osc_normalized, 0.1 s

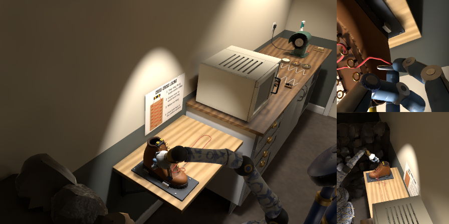R 681 135 981, 61 -27 -74, 76 45 46, 16, tips 0 29 101, 8 4 146, -9 5 146. Base. Camera 121 1125 2038, 38 -75 -54, -87 -48 5

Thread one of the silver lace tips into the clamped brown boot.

[-0.001, -0.019, 0.005, -0.155, 0.039, 0.152, 0.99, 0.000, 0.000, 0.000, 0.000, 0.000, 0.000, 0.000, 0.000, 0.000, 0.000, 0.000, 0.000]
